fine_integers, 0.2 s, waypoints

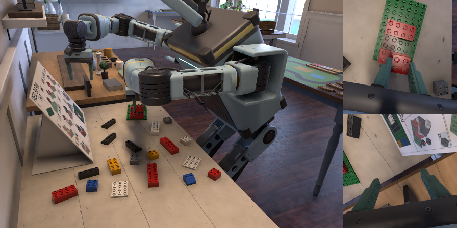R 559 -304 179, 0 0 -100, 94 -33 0, 77. L 343 -144 63, -11 -32 -94, -96 29 1, 30. Base. Camera 682 893 561, -39 -81 -44, -91 42 3
55908,-30381,17851,-25587,-18216,-59,7744,34299,-14419,6330,17019,-22794,2779,3043,0,0,0

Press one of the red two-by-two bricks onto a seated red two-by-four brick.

55906,-30379,17843,-25585,-18214,-63,7744,34029,-14776,6296,16898,-22807,2753,0,2,-3,0
